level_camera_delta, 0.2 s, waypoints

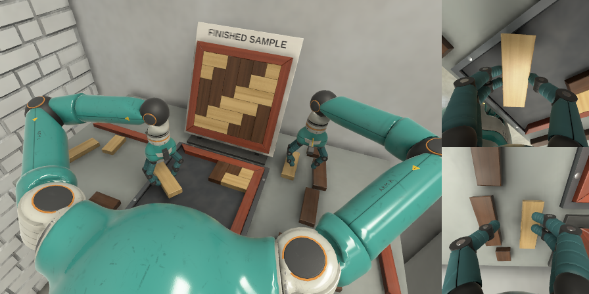R 298 613 620, 0 100 0, -96 0 29, 53, tips 0 -35 145, 12 35 147, -12 35 147. L -154 607 542, 0 100 -2, 83 1 55, 39, tips 0 29 145, 12 -27 147, -12 -27 146. Base. Camera 680, 2 66 75, 100 -3 0

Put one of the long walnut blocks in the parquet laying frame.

R555503500500499500501t500500500i500500500m500500500 L562499493500474500485t500486496i500512497m500511497 B500500500
